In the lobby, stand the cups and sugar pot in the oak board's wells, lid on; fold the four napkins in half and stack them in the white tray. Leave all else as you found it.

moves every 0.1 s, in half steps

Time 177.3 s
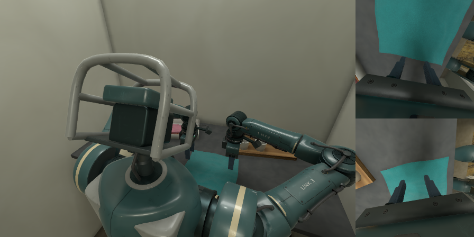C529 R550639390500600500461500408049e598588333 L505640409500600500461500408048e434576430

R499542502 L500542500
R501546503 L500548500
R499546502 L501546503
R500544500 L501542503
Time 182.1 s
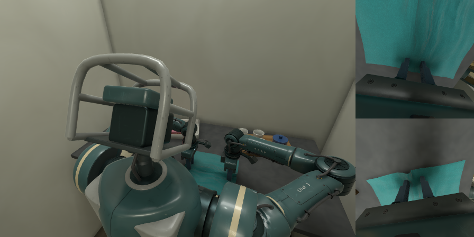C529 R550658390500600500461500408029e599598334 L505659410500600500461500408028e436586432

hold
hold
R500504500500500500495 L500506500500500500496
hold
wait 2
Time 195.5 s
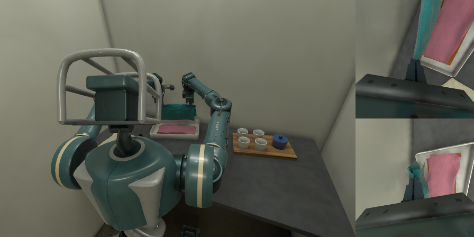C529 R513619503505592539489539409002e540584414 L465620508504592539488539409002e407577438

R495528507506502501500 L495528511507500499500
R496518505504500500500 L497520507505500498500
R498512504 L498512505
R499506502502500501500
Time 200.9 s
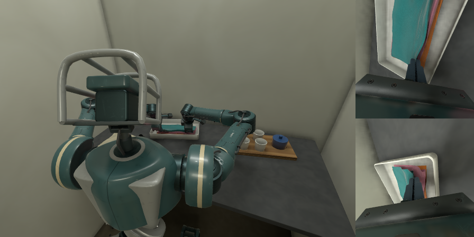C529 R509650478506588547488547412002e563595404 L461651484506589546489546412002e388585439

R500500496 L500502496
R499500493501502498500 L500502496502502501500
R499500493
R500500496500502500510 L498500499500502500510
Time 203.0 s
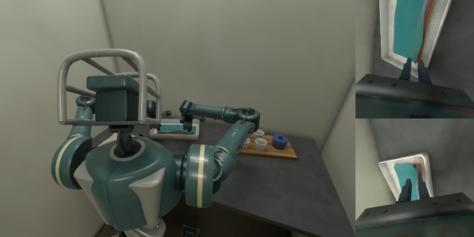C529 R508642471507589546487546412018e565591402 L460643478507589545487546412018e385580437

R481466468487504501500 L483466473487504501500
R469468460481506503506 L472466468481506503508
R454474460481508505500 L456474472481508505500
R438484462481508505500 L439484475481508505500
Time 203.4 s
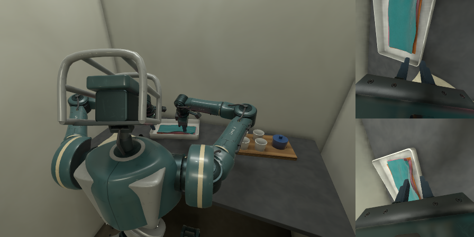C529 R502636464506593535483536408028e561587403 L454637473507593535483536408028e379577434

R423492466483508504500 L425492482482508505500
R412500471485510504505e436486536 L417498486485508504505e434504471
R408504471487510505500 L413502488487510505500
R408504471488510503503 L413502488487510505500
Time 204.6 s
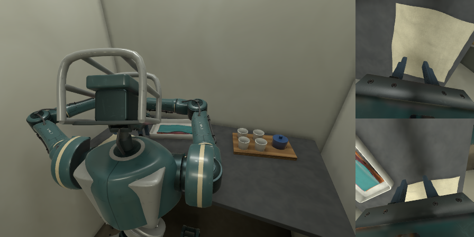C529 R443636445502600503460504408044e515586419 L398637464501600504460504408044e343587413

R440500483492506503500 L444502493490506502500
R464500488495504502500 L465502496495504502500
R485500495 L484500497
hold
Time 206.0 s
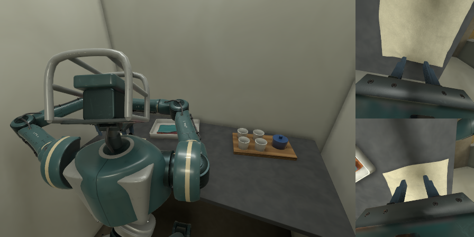C529 R422637445500600500462500408044e496587424 L377638463500600500462500408044e329589408

hold
R502498501
hold
hold
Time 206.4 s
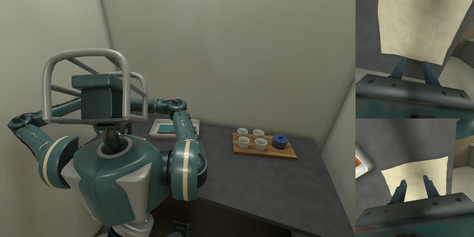C529 R421636445500600500462500407044e493587425 L376637463500600500462500407044e327589407

hold
hold
R500506500 L500506500
R500516500 L500516500
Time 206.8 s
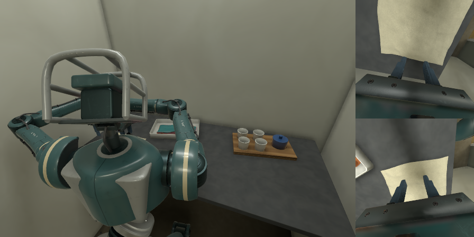C529 R421637445500600500462500407044e493587425 L376638463500600500462500407044e327589407

R498530499 L498532499
R498542499 L498542499
R498548499 L497548501
R498548499 L499548502
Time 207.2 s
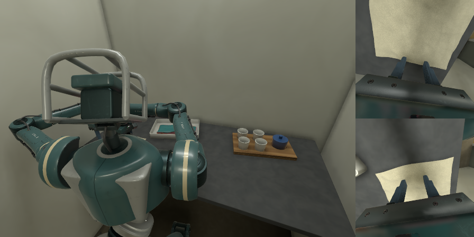C529 R421646445500600500462500407044e493591425 L376647464500600500462500407044e326592407

R498542499 L500544500
R498536499 L500536500
R500530500 L500530500
R500526500 L500524500
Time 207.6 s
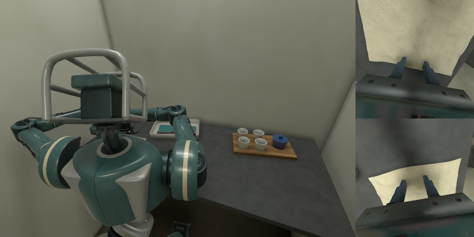C529 R421654445500600500462500407044e493595426 L376655464500600500462500407044e326594408

R500518500 L500518500
R500510500 L500510500
R500504500 L500506500
R500502500
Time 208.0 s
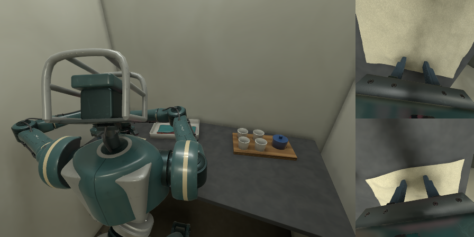C529 R421656445500600500462500407044e493596426 L376657464500600500462500407044e326595408

hold
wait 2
R500502500 L500502500
R501506503 L498506499
R501510503500498500500 L498508499
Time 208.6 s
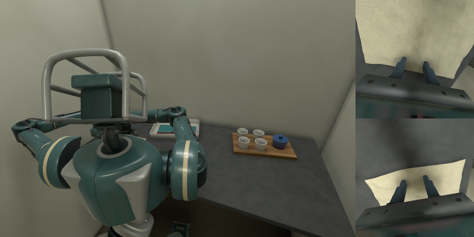C529 R421657445500600500462500407044e493597426 L376658464500600500462500407044e326595408

R499510502 L498508499500498500500
R499510502 L500508500
R499508502 L500506500
L500504500
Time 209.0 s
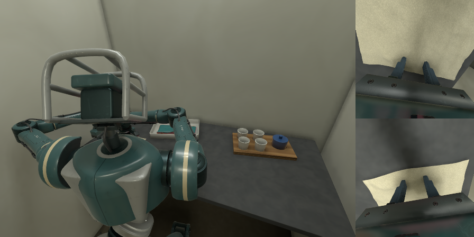C529 R421658446500600500463500407044e492598426 L376659463500600500463500407044e326595408

R500504500
hold
hold
L500504500
R500504500500500500495 L500504500500500500495
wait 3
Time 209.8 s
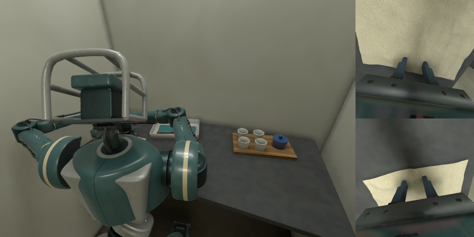C529 R421658446500600500463500407039e492598426 L376659463500600500463500407039e326596408

R502504501500500500495 L499504502500500500494
hold
R502504501500500500497
hold
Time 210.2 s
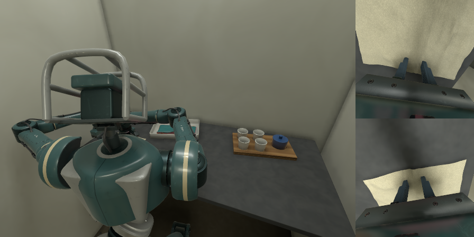C529 R421658446500600500463500407032e493598426 L376659463500600500463500407034e326596408

R500504500500500500497 L500504500500500500495
hold
R500504500498500499494 L500504500500500500495
hold
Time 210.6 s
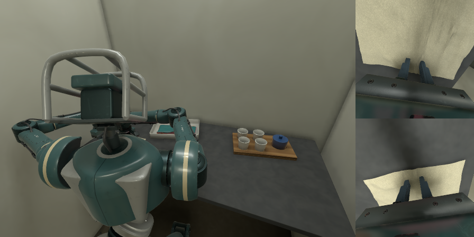C529 R421658446500600500463500407024e492598426 L376659463500600500463500407025e326596408

hold
hold
R500504500500500500496 L499504502498500499495
hold
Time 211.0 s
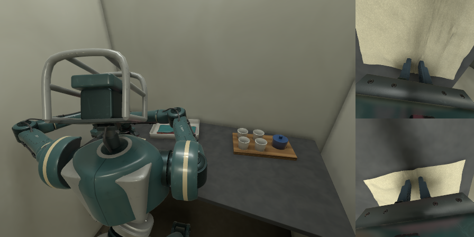C529 R421658446500600500463500407020e492598426 L376659464500600500463500407020e326596408

L500504500500500500500
hold
R500504500500500500496 L500504500500500500496
hold
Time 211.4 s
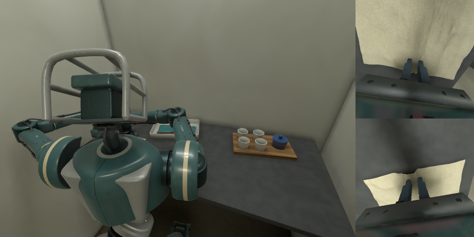C529 R421658446500600500463500407017e492598426 L376659464500600500463500407016e326596408

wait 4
R502498501 L500498500
R502494501500500500519 L500494500500500500520
R500494500 L500492500
hold
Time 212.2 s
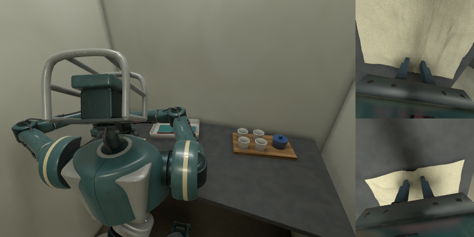C529 R421657446500600500463500407034e493597426 L376658463500600500463500407033e326595408

R500498500
R500498500500500500518 L499500502500500500517
hold
L500500500
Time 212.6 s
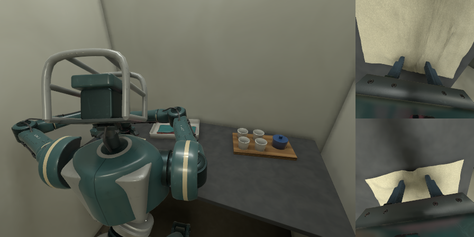C529 R421657446500600500463500407054e493597426 L375658464500600500463500407053e326595408

hold
hold
hold
R501504503500498500493 L502502501500500500497e502490501
R503506503 L502506501500498500500e503496503
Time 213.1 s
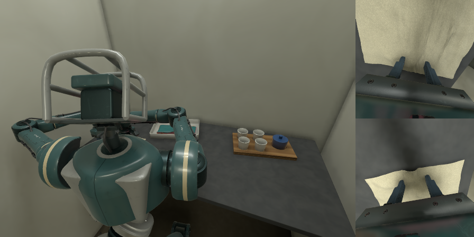C529 R421657446500600500464500407048e493597426 L376658464500600500463500407050e326595408

R503508503 L501508503e501502503
R502508501 L500510500e500500500
R500508500 L500506500
hold
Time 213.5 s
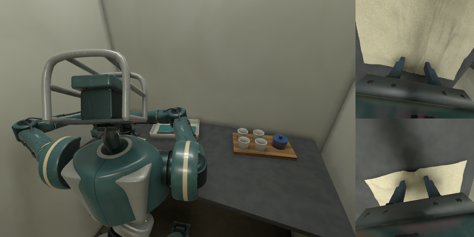C529 R421658446500600500464500407047e493598426 L376659464500600500464500407050e327594408

hold
R500506500500500500497 L500504500498500499496
hold
L500504500500500500500
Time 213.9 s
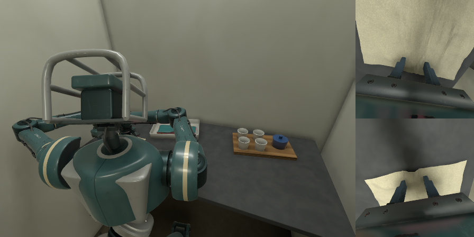C529 R421658446500600500464500407044e493598426 L376659464500600500464500407046e327594408

hold
hold
R500506500500500500496 L500504500500500500496
hold
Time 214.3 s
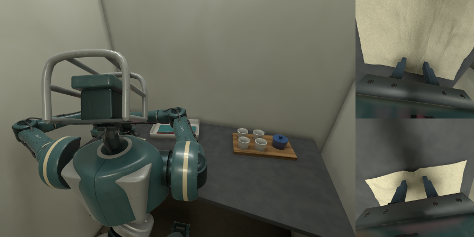C529 R421658446500600500464500407040e493598426 L376659464500600500464500407043e327594408

hold
R502506501498500499496 L500504500498500499495
hold
R500506500500500500500
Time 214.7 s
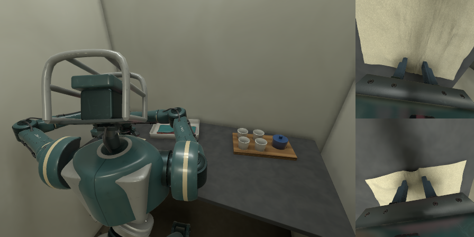C529 R421658446500600500464500407037e493598426 L376659464500600500464500407038e327594408

hold
hold
R500506500500500500496 L500504500500500500496
hold
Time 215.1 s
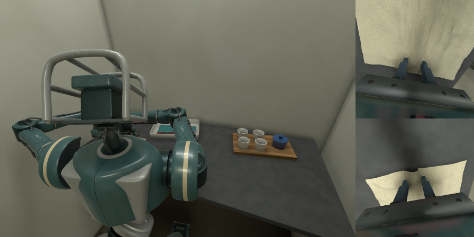C529 R421658446500600500464500407033e493598426 L376659464500600500464500407034e327594408

hold
R502506501498500499496 L500504500500500500496
hold
R500506500500500500500
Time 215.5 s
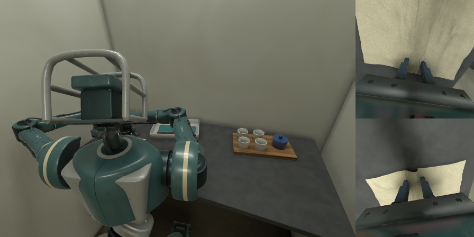C529 R421658446500600500464500407029e493598426 L376659464500600500464500407030e327594408

R500506500500500500497 L500504500500502500496
hold
L500504500500500500497
hold
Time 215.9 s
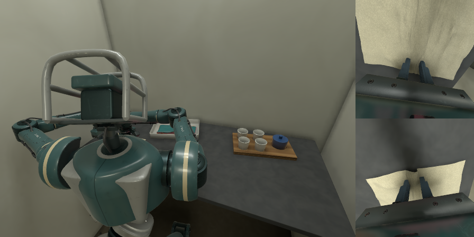C529 R421658446500600500464500407027e493598426 L376659464500600500464500407024e327594408

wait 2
R501506498500500500495
hold
L500504500498500499503
R502506501
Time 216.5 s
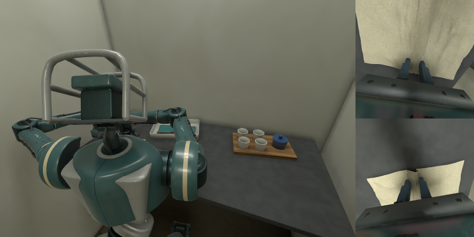C529 R421658446500600500464500407022e493598426 L376659464500600500464500407027e327594408

R502506501498500499496
L500504500500500500497
hold
R500506500500500500500 L500504500500500500490
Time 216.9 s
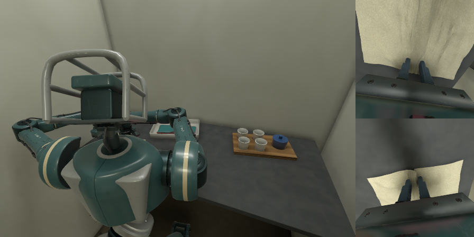C529 R421658446500600500464500407018e493598426 L376659464500600500464500407024e327594408

R500506500500500500496
L498504499500500500510
hold
hold
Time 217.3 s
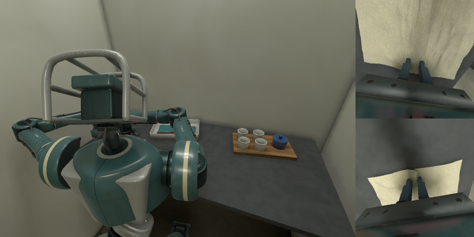C529 R421658446500600500464500407015e493598426 L376659464500600500464500407026e327594408

R501506498500500500495
hold
hold
hold
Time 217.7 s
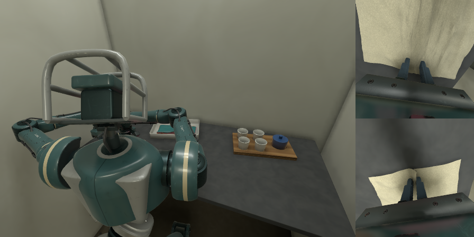C529 R421658446500600500463500407010e493598426 L376659464500600500464500407026e327594408

R502506501498500499497
hold
hold
hold
R501506498500500500497
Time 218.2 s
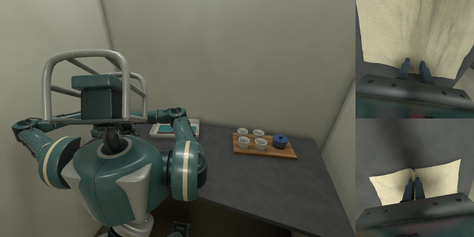C529 R421658446500600500463500407005e493598426 L376659464500600500464501407026e327594408

hold
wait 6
L498500499
L498494499500500500514
L497494501500500500500
